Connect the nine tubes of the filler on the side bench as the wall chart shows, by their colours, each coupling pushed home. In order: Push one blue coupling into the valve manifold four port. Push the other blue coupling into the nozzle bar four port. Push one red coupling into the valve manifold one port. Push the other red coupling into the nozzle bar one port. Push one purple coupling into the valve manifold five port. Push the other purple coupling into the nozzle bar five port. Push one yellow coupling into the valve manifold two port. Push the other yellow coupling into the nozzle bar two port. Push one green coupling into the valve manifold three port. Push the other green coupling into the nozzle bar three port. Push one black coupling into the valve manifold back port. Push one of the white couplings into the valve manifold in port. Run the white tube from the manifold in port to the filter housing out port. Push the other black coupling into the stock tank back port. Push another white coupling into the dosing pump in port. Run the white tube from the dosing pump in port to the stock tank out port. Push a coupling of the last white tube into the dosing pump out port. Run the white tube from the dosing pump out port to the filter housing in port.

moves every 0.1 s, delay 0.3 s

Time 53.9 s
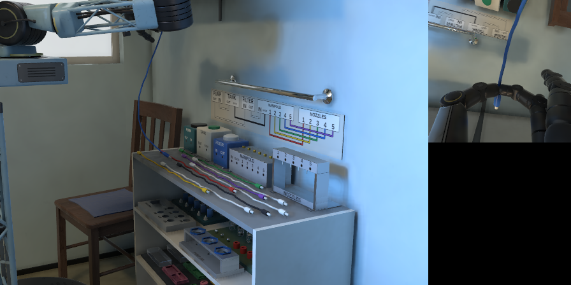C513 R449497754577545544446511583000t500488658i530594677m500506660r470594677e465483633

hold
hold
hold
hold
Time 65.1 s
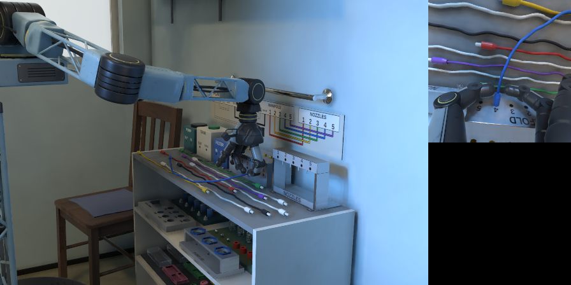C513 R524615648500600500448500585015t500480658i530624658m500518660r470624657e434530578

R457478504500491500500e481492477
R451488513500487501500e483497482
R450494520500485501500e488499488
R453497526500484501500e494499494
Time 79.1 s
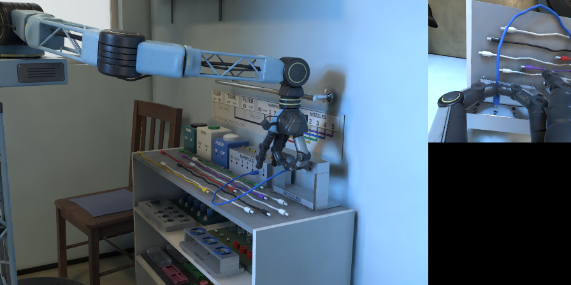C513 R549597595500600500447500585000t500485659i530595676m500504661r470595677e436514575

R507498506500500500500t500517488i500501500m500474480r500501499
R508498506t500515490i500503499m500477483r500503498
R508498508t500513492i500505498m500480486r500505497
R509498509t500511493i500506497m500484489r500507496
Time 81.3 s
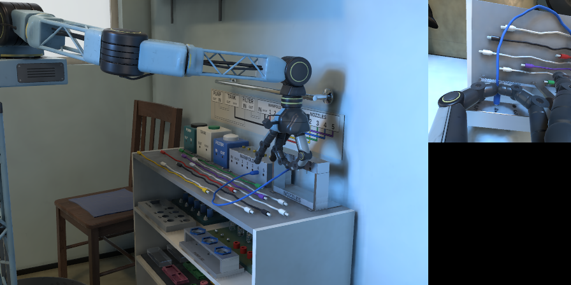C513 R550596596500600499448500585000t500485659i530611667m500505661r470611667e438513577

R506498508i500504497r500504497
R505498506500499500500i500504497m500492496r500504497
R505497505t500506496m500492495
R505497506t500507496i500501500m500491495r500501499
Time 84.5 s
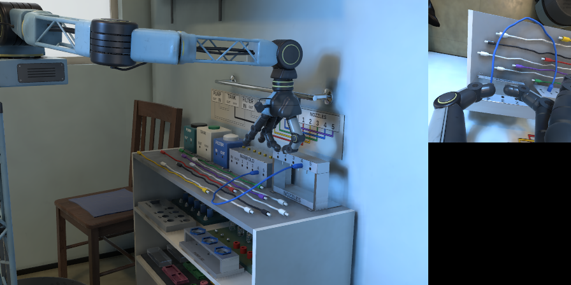C513 R542584599501600500443501582014t500480658i530625657m500517660r470625657e431506568

R467500546500486501500e498501498
R468500547501485501500e500502500
R469500547501485501500e502501502
R469500547501486501500e505502505
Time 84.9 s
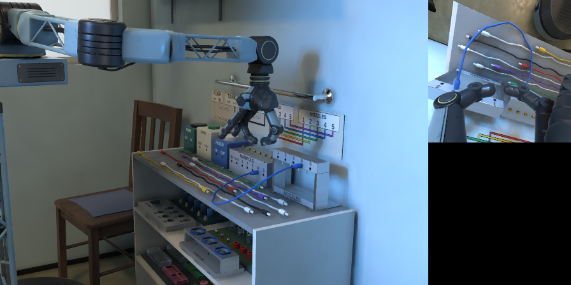C513 R528582617501600500428501569014t500480658i530625657m500517660r470625657e426507563

R470501547501486501500e507502507
R470502547501485501500e509502509
R471502548500485501500e511502511
R471502548500485501500e513504514
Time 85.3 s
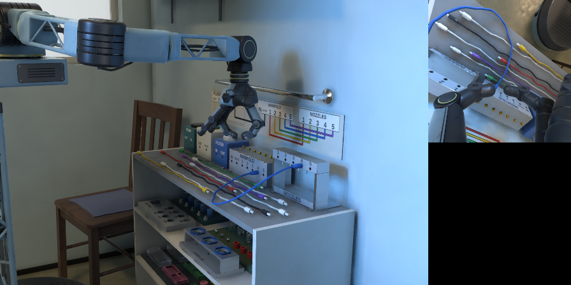C513 R515582638501600500415501552014t500480658i530625657m500517660r470625657e426507563

R471503548500485501500e515505517
R471504548501485501500e515504517
R471504548501485501500e517503520
R472503547500485501500e518504522
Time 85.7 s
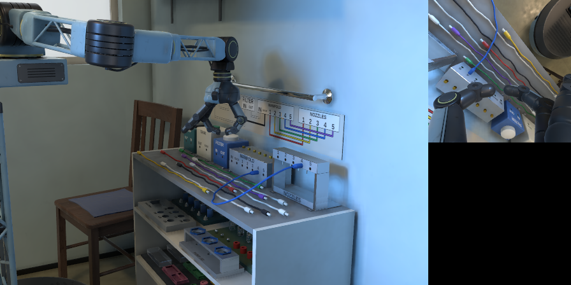C513 R502583658501600500405501531014t500480658i530625657m500517660r470625657e431508568

R472504547500485500500e519506526
R472504548501486500500e519504527
R472504548501487501500e520503530
R473504548500487501500e521503533
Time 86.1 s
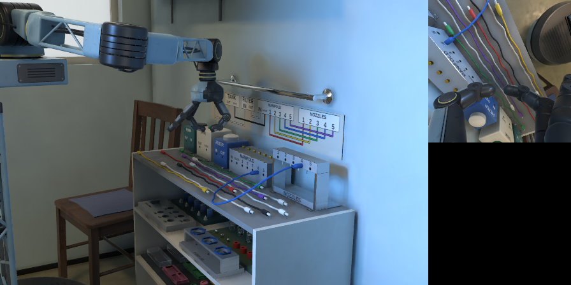C513 R490585679500600500400500509014t500480658i530625657m500517660r470625657e438509577

R472504548500487500500e520505535
R472503548501487500500e519504536
R472503547501488501500e518505538
R473503547500489501500e518505542
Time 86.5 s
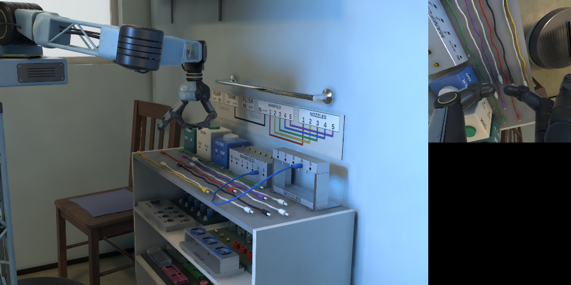C513 R478586701500600500401500488014t500480658i530625657m500517660r470625657e448511590

R473503548500489500500e517505545
R472504549500489500500e515506545
R472504548501490501500e513505548
R475503545501491501500e511502545
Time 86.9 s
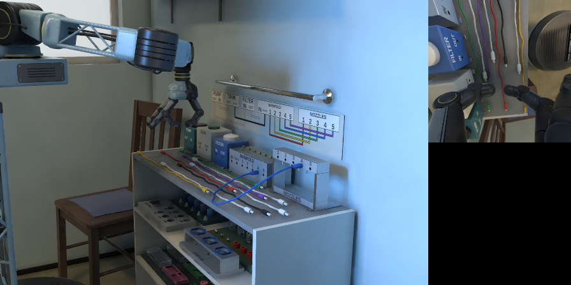C513 R467588722500600500405500470014t500480658i530625657m500517660r470625657e456512607

R481502535500493501500e507504536
R487501522500495501500
R494501510
hold
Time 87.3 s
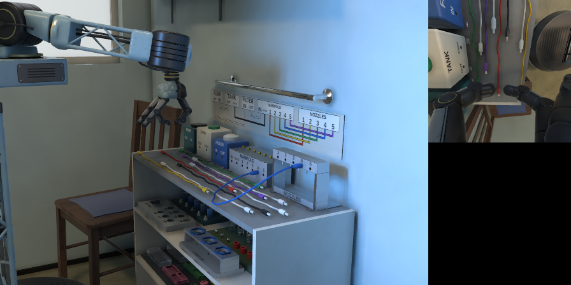C513 R455590743499600499410499456014t500480658i530625657m500517660r470625657e463514628

hold
hold
hold
hold
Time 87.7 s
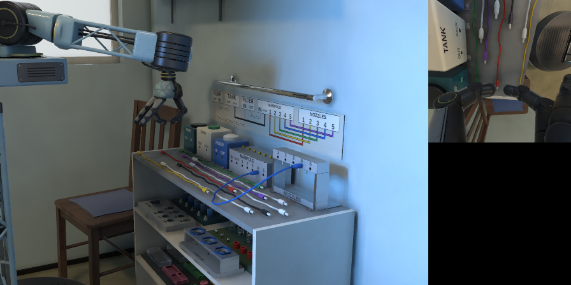C513 R452590749498600499412498452014t500480658i530625657m500517660r470625657e464515635

R500505500e500505499
R500513500e500513499
R500520500e500519500
R500523500e500521500
R500523500e500521500
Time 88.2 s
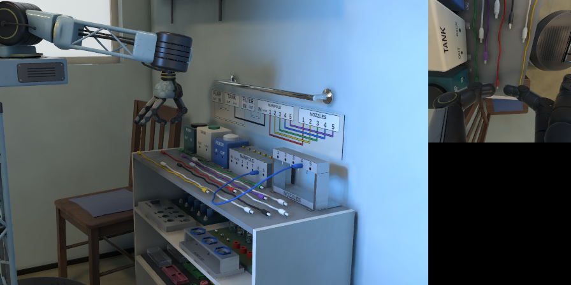C513 R452591749498600499412498452014t500480658i530625657m500517660r470625657e464515635

R500521500e500520499
R500519500e500519499
R500518500e500519499
R500519500e500519500
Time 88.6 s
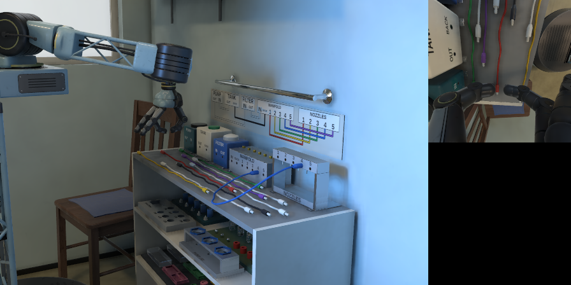C513 R452601749498600499412498452014t500480658i530625657m500517660r470625657e464524635

R500519500e500518500
R499517500e500517500
R499515500e500517499
R500512500e501515499
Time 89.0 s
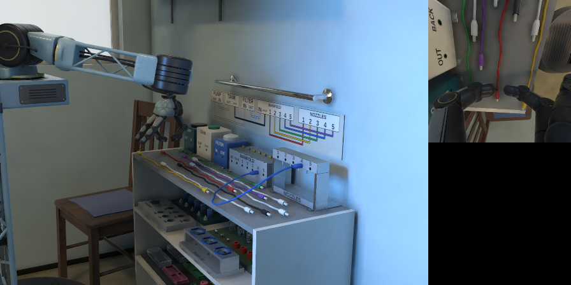C513 R452609749498600499412498452014t500480658i530625657m500517660r470625657e464533635

Re501509499
R500501500
hold
hold
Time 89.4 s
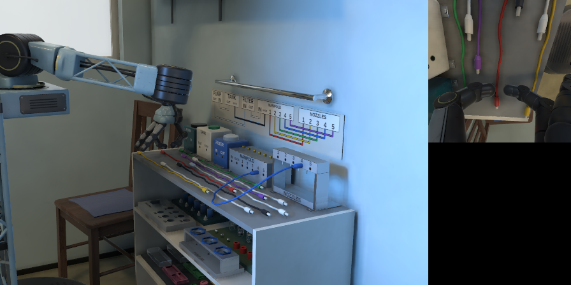C513 R452616749498600499412498452014t500480658i530625657m500517660r470625657e464540635

hold
R496502508500497500500
R492505517500495499500
R491510519500495499500
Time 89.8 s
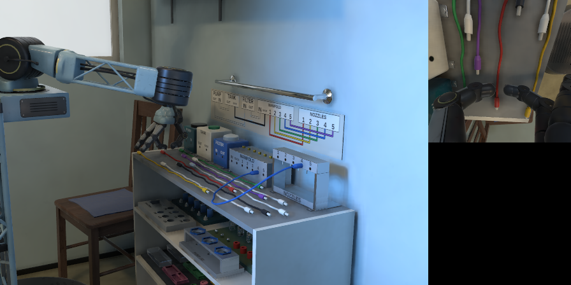C513 R452616749498600499412498452014t500480658i530625657m500517660r470625657e464541635

R493513515500496500500e500509516
R495514510e499511510
R497514506e499509505
R498511502e499507502
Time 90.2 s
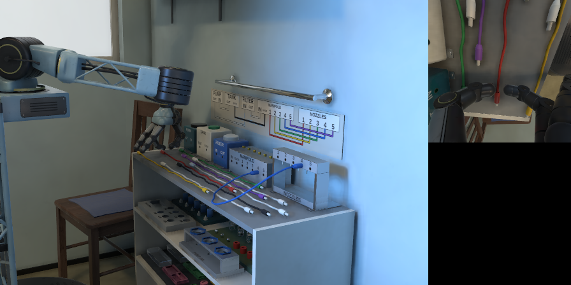C513 R449619754499600499415499447014t500480658i530625657m500517660r470625657e465541641

R499507501t500503500m500498500
R500503501t500506500m500495500
hold
Rt500504500m500495500
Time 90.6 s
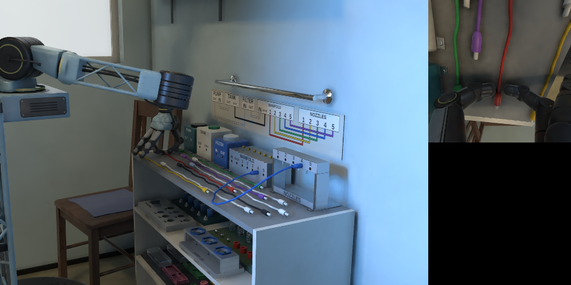C513 R448624757498600499416498446014t500480658i530625657m500517660r470625657e464545644

Rt500503500m500495500
Rt500503500m500495500
Rt500504500m500495500
Rt500504500m500494500
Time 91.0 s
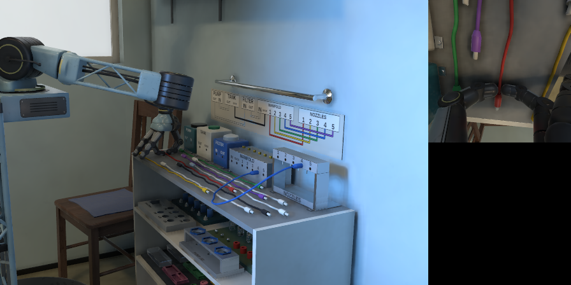C513 R448625758499600499416498446004t500485658i530625657m500513660r470625657e464545644

Rt500500499m500498499
Rt500507495i500498502m500487492r500497503
Rt500515491i500494505m500477484r500493506
Rt500519487i500491508m500470477r500493506
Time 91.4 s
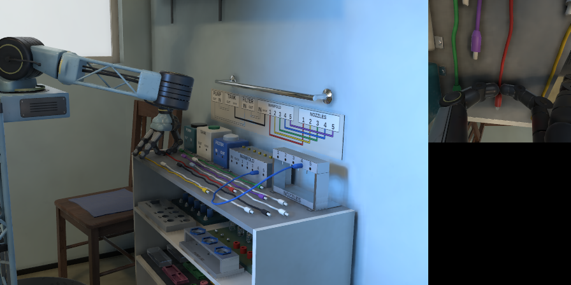C513 R448625758499600499416498446000t500487659i530625657m500510661r470625657e464545644

R500498500i500492506m500472479r500492506
R500487500t500516489i500492506m500475481r500492506
R500474500501501499500t500513492i500492506m500479486r500492506
R499459499502505497500t500510494i500492505m500484490r500492505e503480495
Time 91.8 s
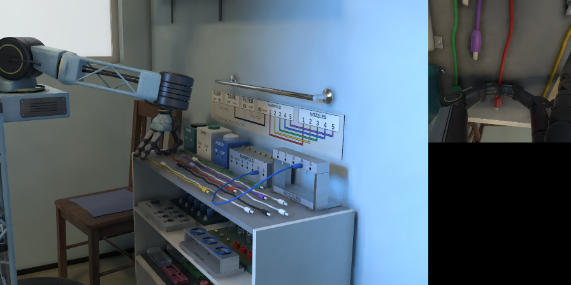C513 R448625758499600499416498446000t500489657i530620662m500506659r470619662e464545644

R499449498503510496500t500508495i500492505m500487492r500492505e503476493
R499445498504513494500t500509495i500492505m500485491r500492505e503473492
R500445498505515492500t500511493i500492505m500482488r500492505e502473493
R500445498507515492500t500513492i500494503m500479486r500493504e501472492
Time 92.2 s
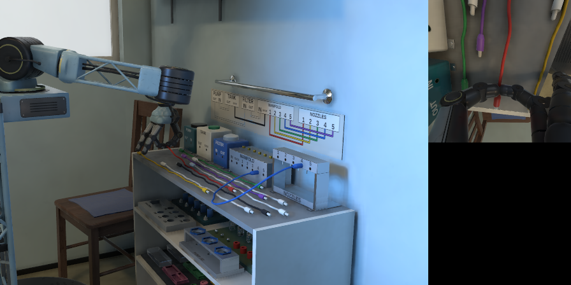C513 R448614757501600501414501449000t500489657i530610669m500507660r470610669e465540643

R500445498508515491500t500515490i500498501m500477483r500496502e501471491
R500446498509514490500t500517489i500499500m500475481
R501446499510513489500t500518488i500498501m500472479r500499500e499469493
R502446499512513489500r500499500e498472492
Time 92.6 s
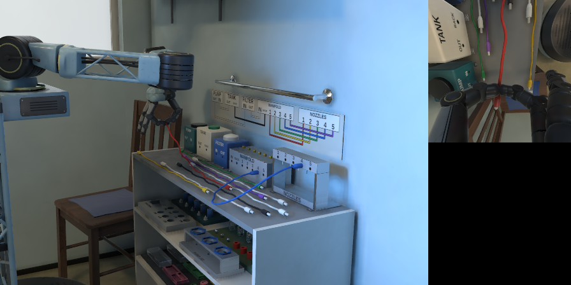C513 R448590757513599508406515469000t500489658i530600674m500507660r470600674e466528639

R503445499513513489500i500497501r500498500e498475491
R504445500514513488500r500497501e497473495
R503448501515513489500e497477495
R503447501517514490500i500498500e497479495
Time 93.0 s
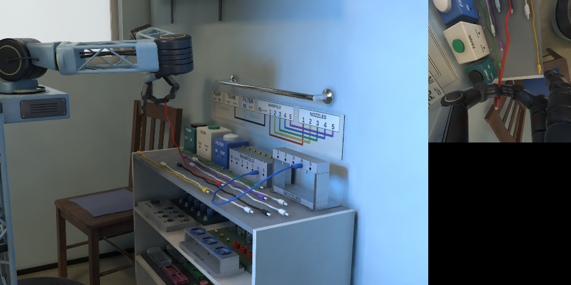C513 R449566756531593518406533492000t500489658i530598675m500507660r470598675e466515636

R503446500519515490500e497481497
R503448500520515492500e497485498
R504452500521516494500e497485498
R504457500523517496500e494473493
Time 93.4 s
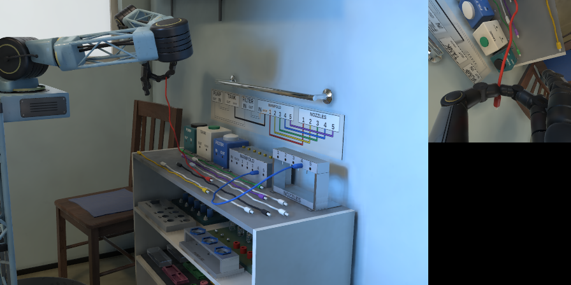C513 R451542757551581530414546521000t500489658i530595676m500507660r470595676e464505633

R503462501524516497500e494476494
R502463501524515499500
R503463501524514500500
R503462501522511500500
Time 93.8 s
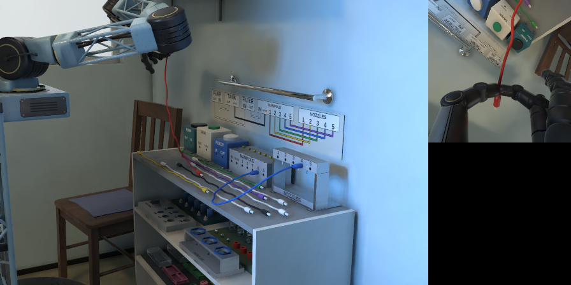C513 R453520757566564539428542555000t500489658i530594676m500507660r470595676e462496631

R502462500518509501500
R503465500512506501500
R503470501508504500500
R501475501505502500500t500517489i500500501m500474481r500499500
